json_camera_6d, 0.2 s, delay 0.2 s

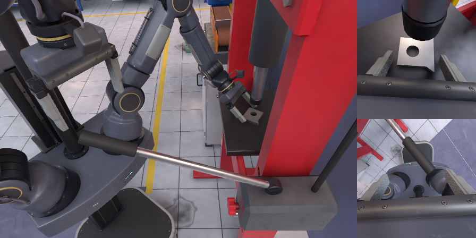R -153 -28 421, 7 71 70, -65 57 -51, 110. L 279 -28 962, 66 75 9, -59 59 -54, 90. Camera 691, -7 -71 -70
{"right": {"position": [-0.153, -0.028, 0.421], "rotation": [0.760, 0.417, -0.498, -0.646, 0.568, -0.510], "gripper": 0.110}, "left": {"position": [0.279, -0.028, 0.962], "rotation": [0.460, -0.303, -0.835, -0.594, 0.594, -0.543], "gripper": 0.090}}

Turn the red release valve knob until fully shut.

{"right": {"position": [-0.140, -0.015, 0.419], "rotation": [0.773, 0.372, -0.514, -0.622, 0.603, -0.499], "gripper": 0.080}, "left": {"position": [0.269, -0.038, 0.960], "rotation": [0.460, -0.302, -0.835, -0.594, 0.593, -0.543], "gripper": 0.090}}
